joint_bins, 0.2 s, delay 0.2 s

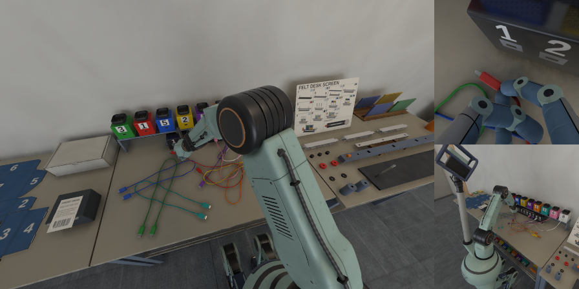R joints -20 34 98 -94 -10 -144, 579 281 31, 47 40 -78, -5 -87 -48, 12, tips 0 28 102, 6 -2 142, -8 -1 143. Torso joints 146. Base. Camera 59 192 644, 64 -16 -75, -24 -97 0

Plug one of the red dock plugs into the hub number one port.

125 129 124 101 128 163 30 128 128 128 128 128 128 128 128 128 128 128 128 128
